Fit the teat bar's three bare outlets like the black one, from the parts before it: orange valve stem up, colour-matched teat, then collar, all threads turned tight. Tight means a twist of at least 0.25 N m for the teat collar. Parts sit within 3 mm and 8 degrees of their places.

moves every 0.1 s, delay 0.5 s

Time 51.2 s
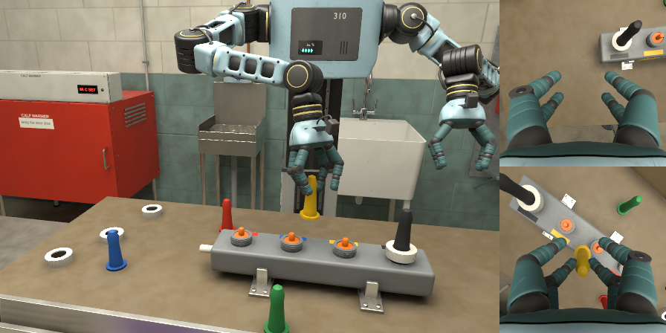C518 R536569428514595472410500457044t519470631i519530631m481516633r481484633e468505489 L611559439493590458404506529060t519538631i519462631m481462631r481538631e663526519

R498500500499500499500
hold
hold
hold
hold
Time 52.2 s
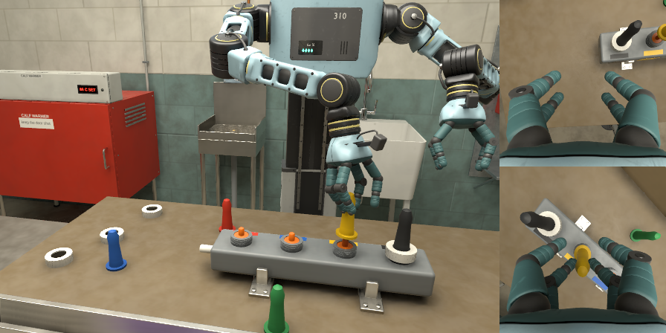C518 R551573418517595472414500449044t519470631i519530631m481516633r481484633e486507485 L611559439493590458404506529060t519538631i519462631m481462631r481538631e663526519

hold
R500507502
R500514503
R500518503
R499516503
R499510502
hold
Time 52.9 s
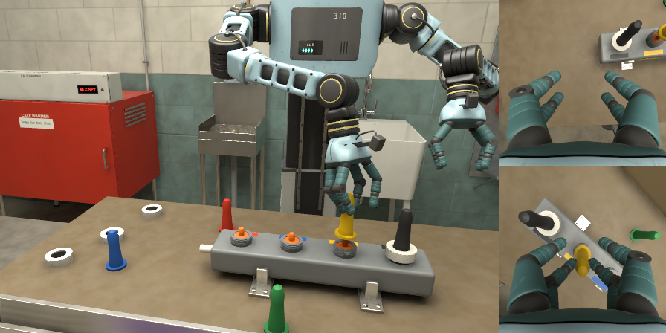C518 R550573418517595472414500449044t519470631i519530631m481516633r481484633e486507485 L611559439493590458404506529060t519538631i519462631m481462631r481538631e663526519

hold
hold
hold
R499500502500501500500m500496499r500505499
R499500501500502500500m500499500r500499500
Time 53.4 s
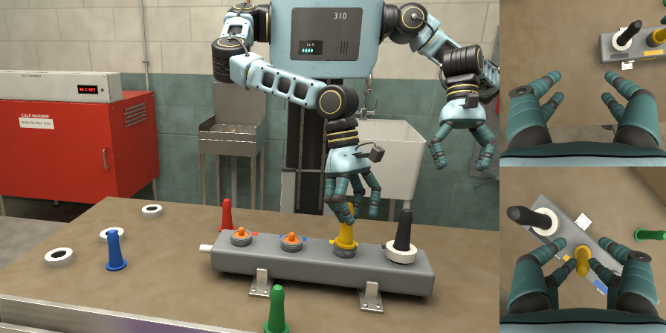C518 R551579418517595472414500449044t519470631i519530631m481516633r481484633e487509486 L611559439493590458404506529060t519538631i519462631m481462631r481538631e663526519

R499499501500503500500t500498500i500502500m500502500r500498500
R498498501500504500500t500495500i500505500m500504500r500496500
R498488501t500495500i500505500m500511499r500490499
R498477501t500499500i500501500m500515498r500486498
R496463502500502500500t500504500i500497500m500511498r500490498
R491456503499504500500
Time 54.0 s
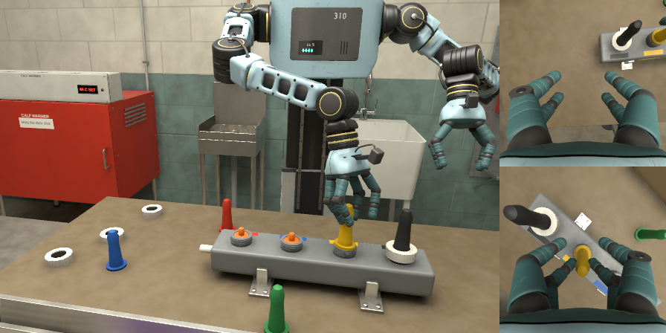C518 R550580418516595472414500450044t519470631i519530631m481516633r481482633e487509486 L611559439493590458404506529060t519538631i519462631m481462631r481538631e663526519

R478458505499508499500m500501499r500499499
R462466507498511499500
R443480509498514499500
R429492511498516499500
R420502512498517499500
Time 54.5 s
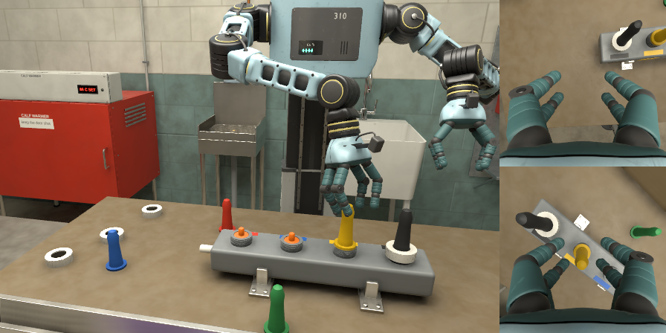C518 R550572418515595471412500453048t519468631i519532631m481530632r481470632e486507485 L611559439493590458404506529060t519538631i519462631m481462631r481538631e663526519

R417508513498518499500
R416513513498518500500
R417515513498518500500
R418516513497518500500
R418517513497518500500
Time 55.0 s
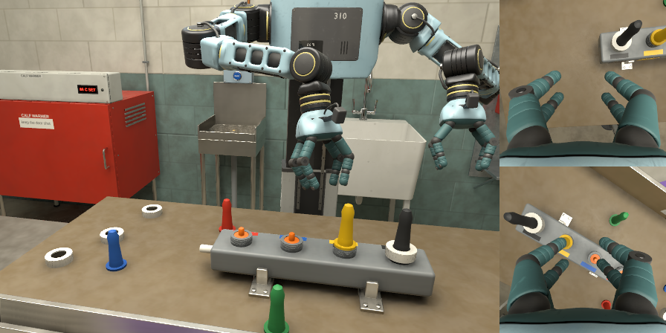C518 R532562420511593466405500468044t519470631i519531631m481530631r481470631e470502487 L611559439493590458404506529060t519538631i519462631m481462631r481538631e663526519

R419517513497518501500
R419517513498518501500
R419517513498518501500
R419517513497517501500
R419518512497517501500
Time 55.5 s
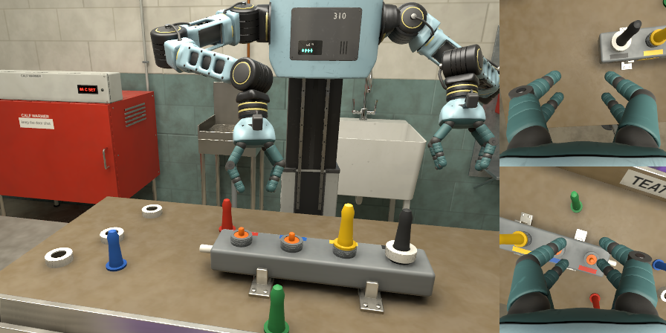C518 R499567424503592461400500493044t519470631i519531631m481530631r481470631e448502501 L610559439493590458404506529060t519538631i519462631m481462631r481538631e663526519

R420519512497516501500
R421522513498515501500
R422524512498514501500
R425526512498512501500e496501509
R431527511498510501500
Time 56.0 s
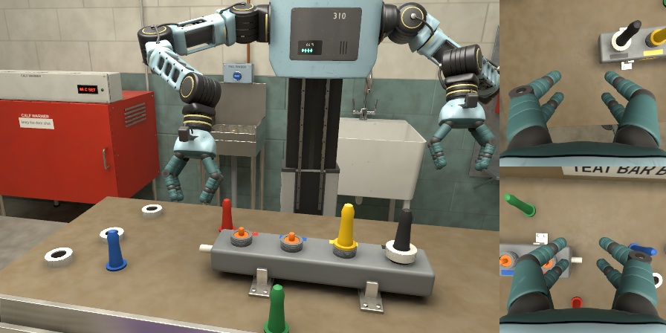C518 R469574428494591458401500515044t519470631i519531631m481530631r481470631e437502515 L610559439493590458404506529060t519538631i519462631m481462631r481538631e663526519

R444523509498508501500
R458519507499506501500
R475512505
hold
hold
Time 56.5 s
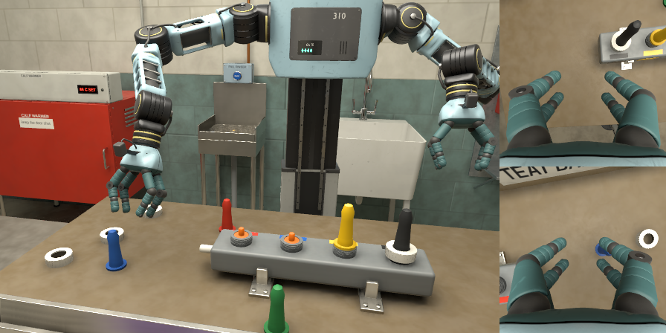C518 R434584432484589458407500536044t519470631i519531631m481530631r481470631e432502524 L610559439493590458404506529060t519538631i519462631m481462631r481538631e663526519

hold
hold
hold
hold
R502499501
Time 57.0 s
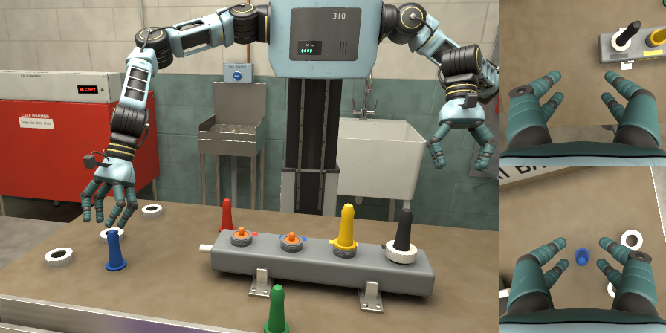C518 R420590434481589458409500542044t519470631i519531631m481530631r481470631e433503524 L610559439493590458404506529060t519538631i519462631m481462631r481538631e663526519

hold
hold
R502499501
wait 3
R501506500
R501513500
R501521501
R501525501
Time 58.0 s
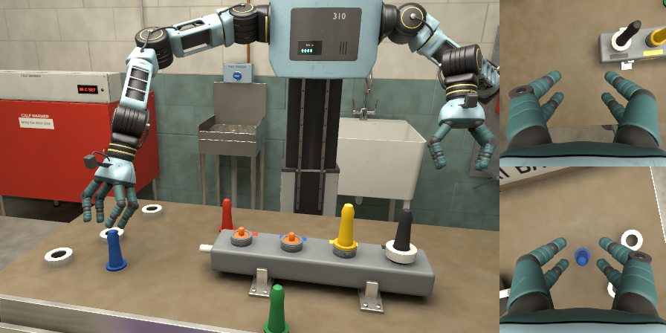C518 R421590434481589458409500542044t519470631i519531631m481530631r481470631e433503524 L610559439493590458404506529060t519538631i519462631m481462631r481538631e663526519

R501525501499500501500
R501522501
R501515502
hold
hold
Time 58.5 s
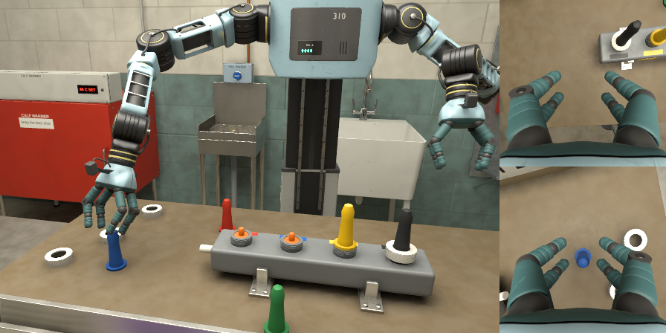C518 R421595434481589458409500542044t519470631i519531631m481530631r481470631e434505523 L610559439493590458404506529060t519538631i519462631m481462631r481538631e663526519

hold
hold
Rm500493500r500508500
Rm500495502r500505502
Rm500495502r500505502
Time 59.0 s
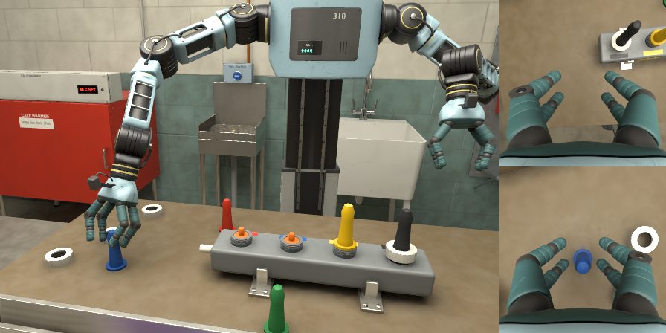C518 R421602434480588457409500542044t519470631i519531631m481530631r481470631e436509520 L610559439493590458404506529060t519538631i519462631m481462631r481538631e663526519

Rm500495502r500506502
Rm500492500r500508500
R500499501m500491500r500509500
Rm500491499r500510499
Rm500491499r500510499
Rm500490498r500511497
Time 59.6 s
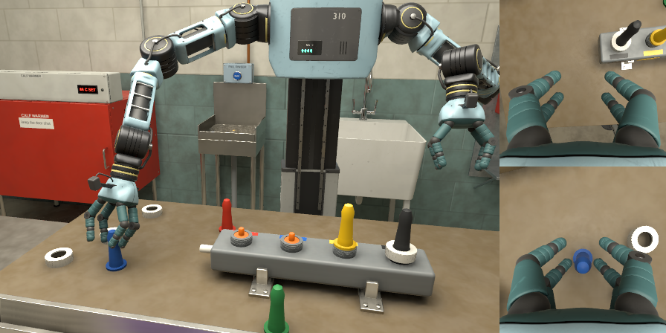C518 R421602434480588457409500542044t519470631i519531631m481525633r481475633e436509520 L610559439493590458404506529060t519538631i519462631m481462631r481538631e663526519

hold
Rm500490497
hold
hold
R502489501500499500500
R504477501500497500500
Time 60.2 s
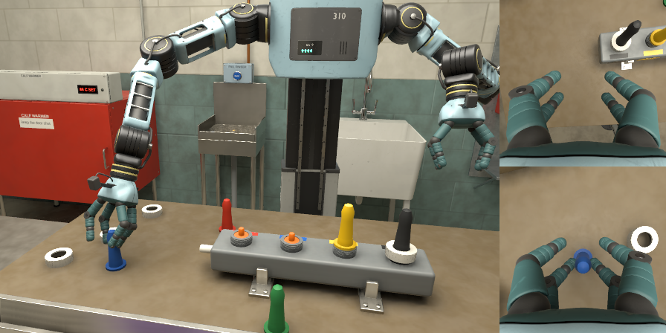C518 R421602434480588457409500542044t519470631i519531631m481518634r481483634e436509520 L610559439493590458404506529060t519538631i519462631m481462631r481538631e663526519

R514462499500494500500
R527453498500491500500
R545451496500487500500
R561453495500484500500
R572459493500481499500
R578464492500480499500
R581469492500480499500e505495485
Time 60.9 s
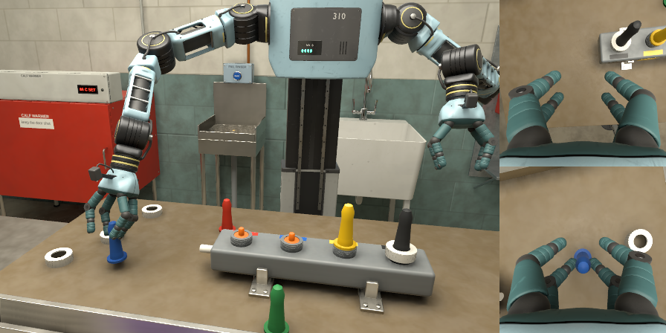C518 R423595433482588457408500538044t519470631i519531631m481517633r481484633e434507522 L610559439493590458404506529060t519538631i519462631m481462631r481538631e663526519

R583473492500480500500e508497480
R584475492500480500500e511500476
R585478492501480500500e515502471
R585480492500480499500e519503467
R585484492500480499500
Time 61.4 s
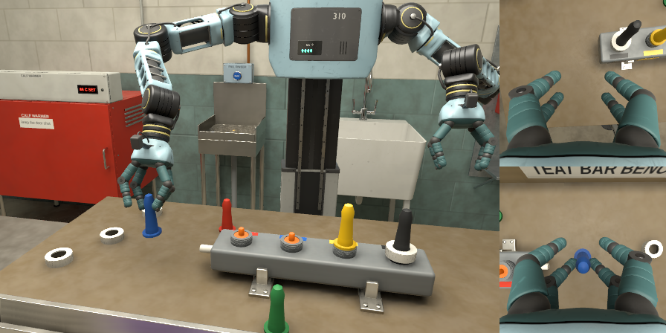C518 R448578431492588454401500516044t519470631i519531631m481517633r481484633e431501525 L610559439493590458404506529060t519538631i519462631m481462631r481538631e663526519

R586490492500482499500
R585497492500483500500
R581504493500485500500
R573509494500488500500
R559511496500491499500
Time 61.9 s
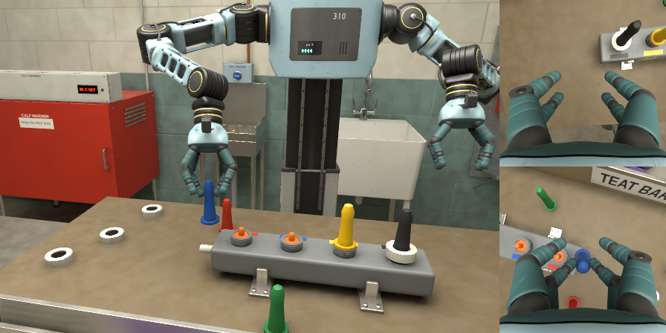C518 R481569428505588454401500489044t519470631i519531631m481517633r481484633e436500516 L610559439493590458404506529060t519538631i519462631m481462631r481538631e663526519

R544511497500494499500
R526507499
R513504501
hold
hold
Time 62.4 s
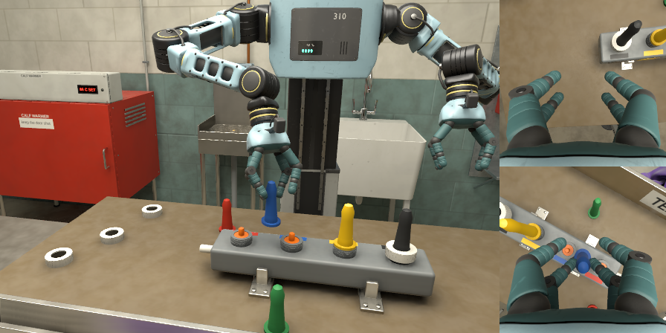C518 R514570425514589456405499468044t519470631i519531631m481516633r481484633e449504501 L610559439493590458404506529060t519538631i519462631m481462631r481538631e663526519

hold
hold
hold
R499499501
R498499501
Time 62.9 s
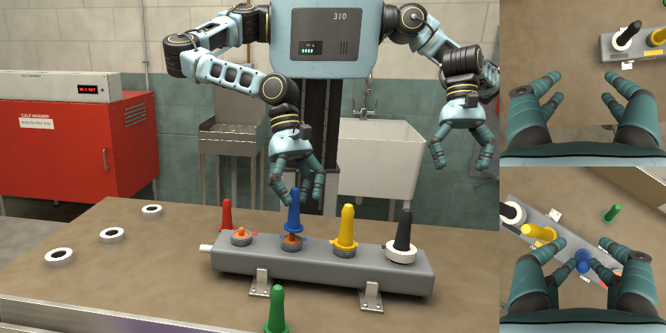C518 R523572424516589457406500465044t519470631i519531631m481516633r481484633e456507496 L611559439493590458404506529060t519538631i519462631m481462631r481538631e663526519

hold
R498500501
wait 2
R499507501
R498515501
R498519501
R499518501
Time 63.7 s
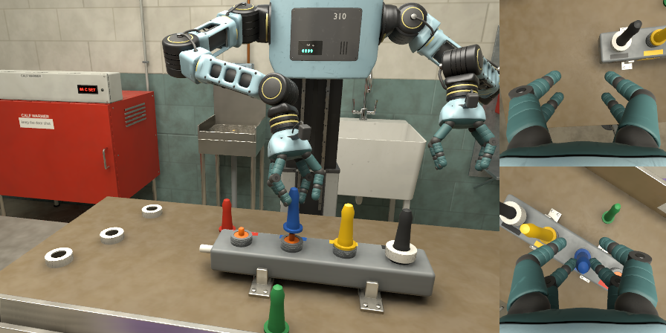C518 R523572424517589457406500465044t519470631i519531631m481516633r481484633e456507496 L610559439493590458404506529060t519538631i519462631m481462631r481538631e663526519

R499512502
hold
hold
hold
hold
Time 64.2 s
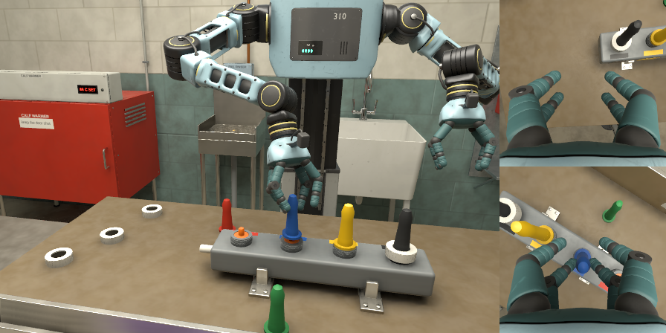C518 R522577424517589457406500465044t519470631i519531631m481516633r481484633e457508496 L611559439493590458404506529060t519538631i519462631m481462631r481538631e663526519

hold
R500500501500501500500m500496499r500504499
R500500501500502500500m500501500r500501500
R499500501499504500500t500498500i500502500m500502500r500498500
R499498500499504500500t500495500i500505500m500504500r500496500
R499489501m500510499r500489499
R499478501t500499500i500501500m500514498r500485498
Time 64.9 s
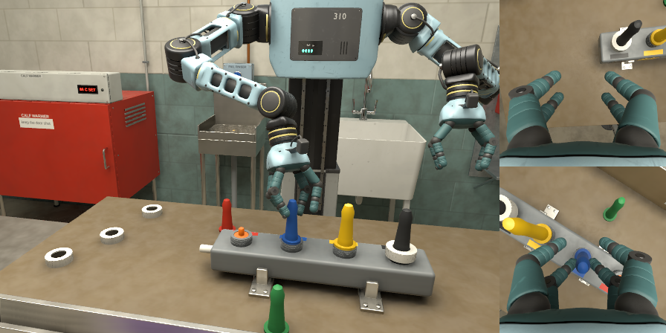C518 R522579424517589457406500465044t519470631i519531631m481516633r481484633e457510497 L611559439493590458404506529060t519538631i519462631m481462631r481538631e663526519

R498466503501502500500t500504500i500496500m500511498r500489498
R497460506501502500500m500505499r500495499
R491464513502504501500r500499499
R485474522503506501500e483484508
R475491535505508501500
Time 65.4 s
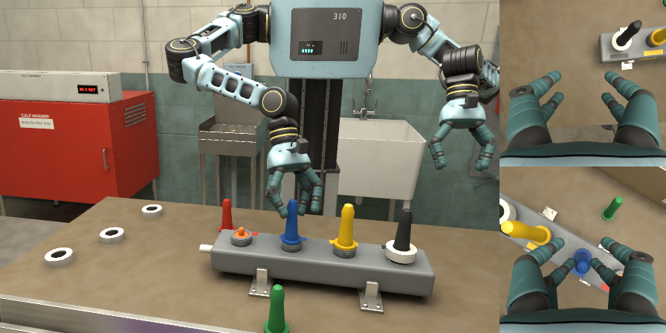C518 R522578424515588456405500468051t519466631i519534631m481521633r481479633e458510496 L611559439493590458404506529060t519538631i519462631m481462631r481538631e663526519

R467505546506510501500
R461518555506511501500
R458526559506511501500
R457531560506511501500
R458534560506511501500
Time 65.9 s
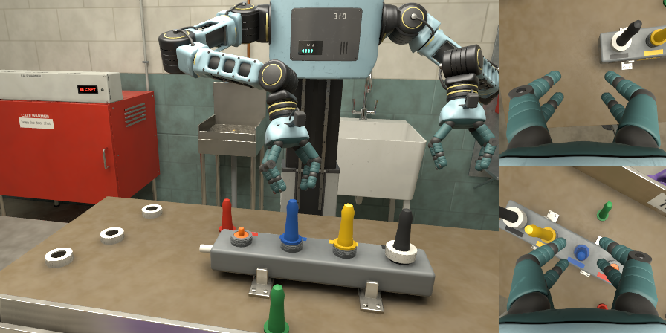C518 R520565427513589456404500472044t519470631i519531631m481530631r481469631e453504498 L611559439493590458404506529060t519538631i519462631m481462631r481538631e663526519

R458536559506510501500
R459538559506509501500
R462536556505508500500
R465534552504506500500
R472527543503505500500
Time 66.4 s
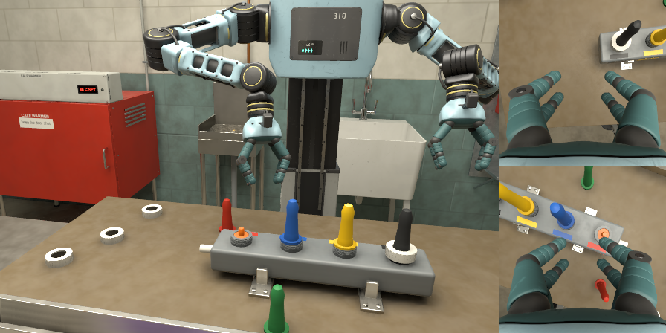C518 R505571446506592461401500486044t519470631i519530631m481530631r481469631e441503510 L610559439493590458404506529060t519538631i519462631m481462631r481538631e663526519

R478521533
R487513520
hold
R498502504
hold
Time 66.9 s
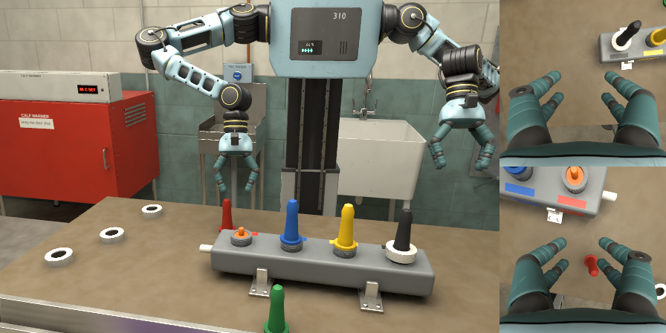C518 R489586469501594467400500498044t519470631i519530631m481530631r481469631e431503527 L610559439493590458404506529060t519538631i519462631m481462631r481538631e663526519

hold
hold
hold
hold
R501499500
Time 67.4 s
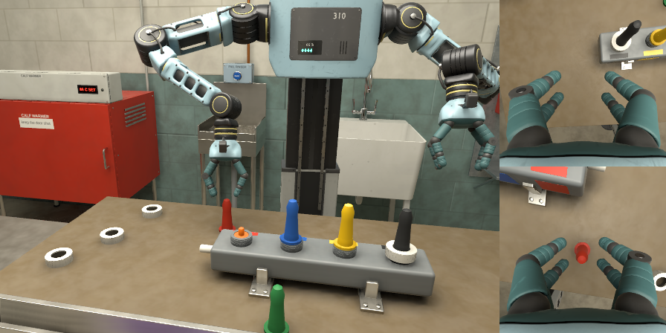C518 R483591477500595469400500501044t519470631i519530631m481530631r481469631e429502534 L610559439493590458404506529060t519538631i519462631m481462631r481538631e663526519

hold
hold
R501500501
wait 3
R500506501
R500514501501501500500
R500522501
R501526502
R501525501
R500522502
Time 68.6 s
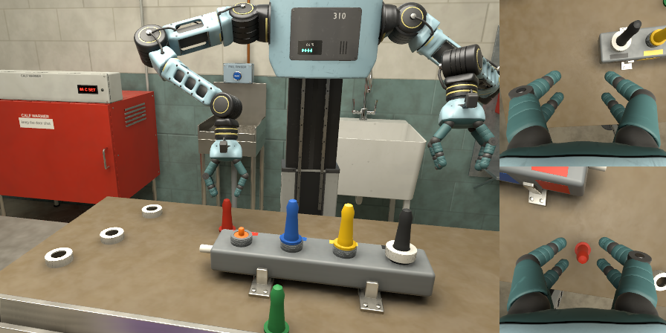C518 R483591477500595469400500501044t519470631i519530631m481530631r481469631e429502533 L610559439493590458404506529060t519538631i519462631m481462631r481538631e663526519

R500514501
hold
hold
hold
hold
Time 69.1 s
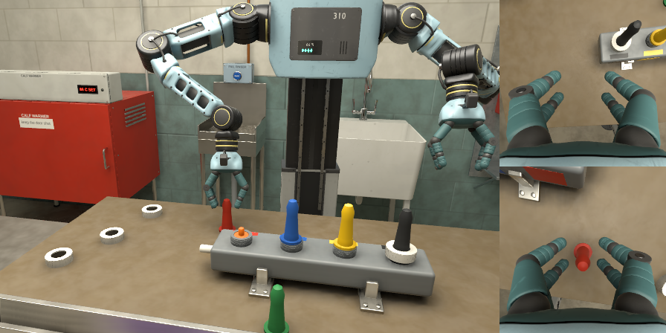C518 R484600477500595470400500502044t519470631i519530631m481530631r481469631e431506531 L610559439493590458404506529060t519538631i519462631m481462631r481538631e663526519

Rm500492501r500507501
Rm500494502r500505502
Rm500494502r500505502
Rm500492500r500507501
Rm500491499r500508500
Rm500490499r500509500
Rm500491499r500509499
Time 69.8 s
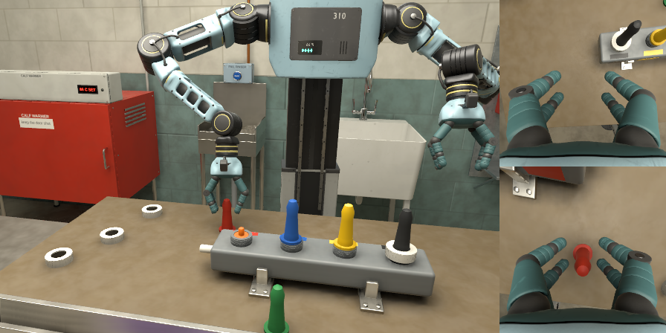C518 R483603477500595470400500502044t519470631i519530631m481529632r481471631e432508530 L610559439493590458404506529060t519538631i519462631m481462631r481538631e663526519

Rm500491499r500510499
Rm500490498r500510498
hold
Rm500490497
hold
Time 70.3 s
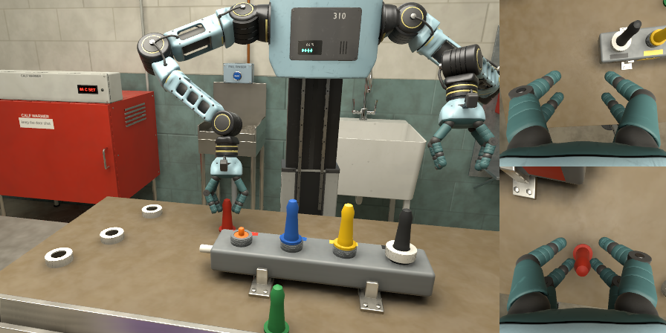C518 R483603477500595470400500502044t519470631i519530631m481518633r481481633e432508530 L610559439493590458404506529060t519538631i519462631m481462631r481538631e663526519

hold
R500491501
R501480499500499500500
R502466493500498500500
R504455485500497500500e495481498
R507448471500496500500
R510446458500495501500
R513449447500494500500
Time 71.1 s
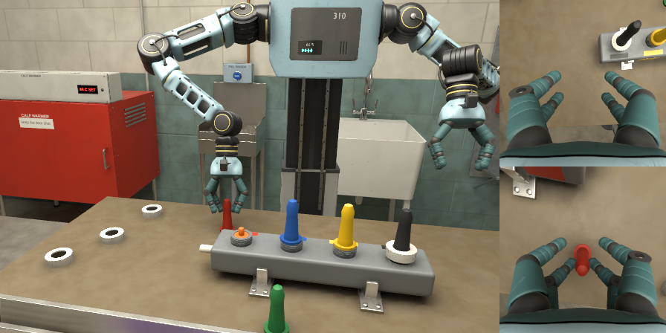C518 R483603477500595470400500502044t519470631i519530631m481516633r481483634e432508530 L610559439493590458404506529060t519538631i519462631m481462631r481538631e663526519

R514454439500493500500
R516462434500493500500
R516471432499494500500
R516483434499495500500
R515494440499496500500
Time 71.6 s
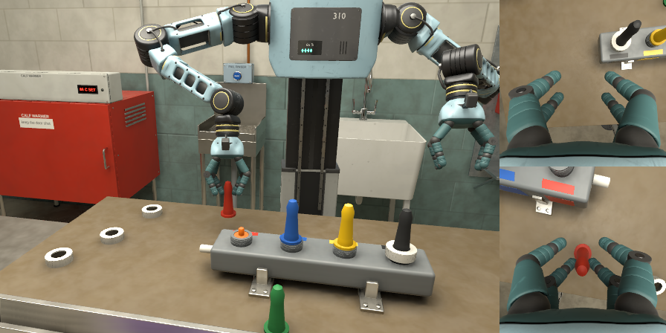C518 R485586469501595470400500498044t519470631i519530631m481515633r481483634e430502529 L610559439493590458404506529060t519538631i519462631m481462631r481538631e663526519

R512502452499497500500
R509506465
R504505480
R502503491
hold
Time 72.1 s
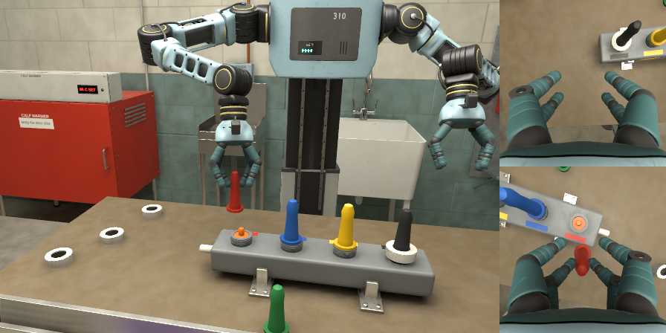C518 R492572443503595470401500489044t519470631i519530631m481515633r481483634e438501513 L610559439493590458404506529060t519538631i519462631m481462631r481538631e663526519

hold
hold
hold
R499508501
R498516501
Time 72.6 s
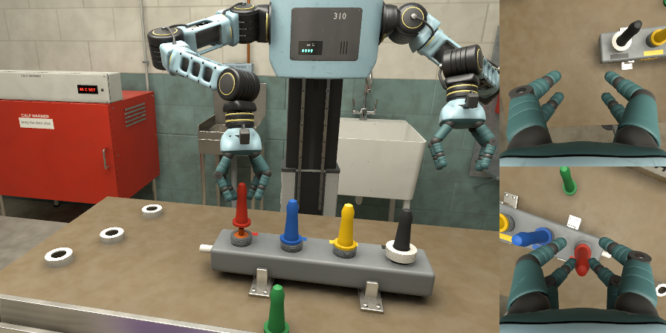C518 R495573429504595470401500486044t519470631i519530631m481515633r481483634e446503504 L610559439493590458404506529060t519538631i519462631m481462631r481538631e663526519

R498520501
R499518501
R500512501
hold
hold
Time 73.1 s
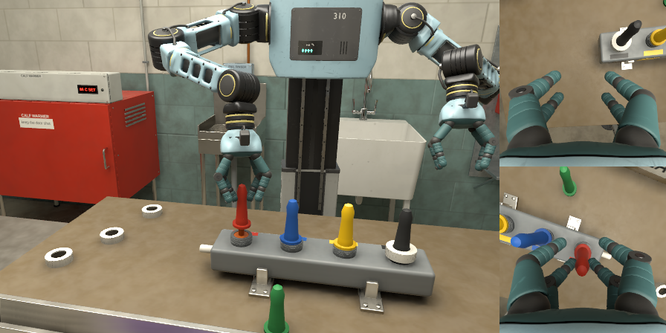C518 R495574429504595470401500486044t519470631i519530631m481515633r481483634e446503504 L610559439493590458404506529060t519538631i519462631m481462631r481538631e663526519

hold
hold
R500501501500498500500m500494498r500506498
R500501501500497500500m500498499r500502499
R500501501500496500500t500499500i500501500m500501500r500499500
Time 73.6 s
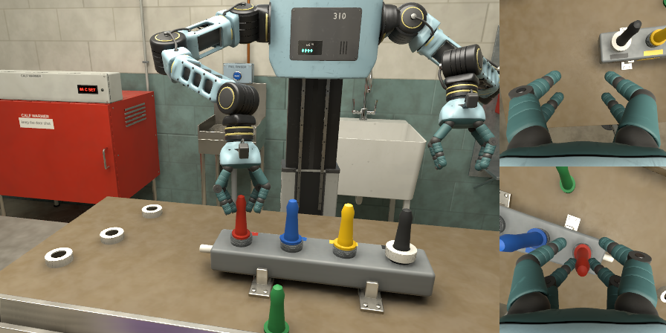C518 R495580428504595470401500486044t519470631i519530631m481515633r481483634e447506503 L610559439493590458404506529060t519538631i519462631m481462631r481538631e663526519

R501499502500496500500t500496500i500504500m500503500r500497500
R501488502t500494500i500506500m500505500r500495500
R500475502500498500500t500486500i500515500m500526497r500474497e495487500
R498462504500497502500t500491500i500510500m500523498r500478498
R495455509499495504500t500498500i500503500m500516498r500485498
R487462521498491508500
